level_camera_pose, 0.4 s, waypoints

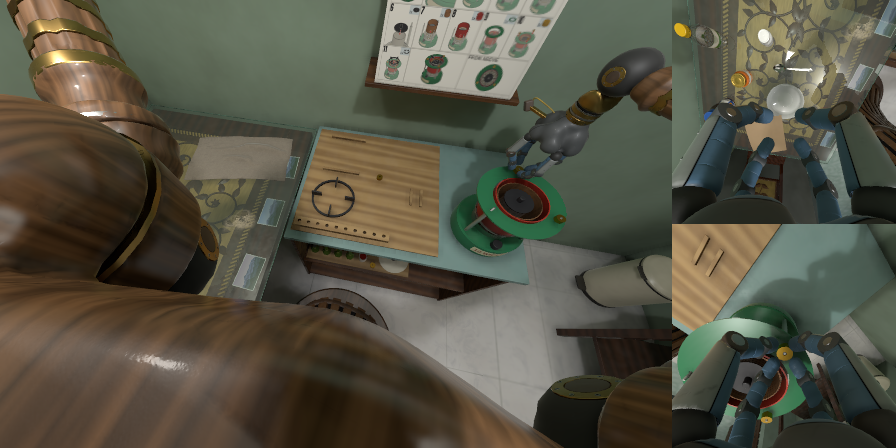R 580 559 457, 0 100 0, 97 0 -22, 28, tips 0 -24 178, 24 -1 179, 1 24 178, -23 0 178. L -695 345 169, -1 100 0, 69 0 72, 50, tips 0 35 179, 35 0 178, 0 -34 179, -35 0 179. Base. Camera 1556, 0 91 42, 100 0 0
R645640364500600500597500478028t500500500i500500500m500500500r500500500 L326586292499600500569500572050t500500500i500500500m500500500r500500500 B500500500

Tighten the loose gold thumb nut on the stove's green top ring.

R645640364500600500586500551031t500499500i502500500m500502500r497500500 Lr501500500
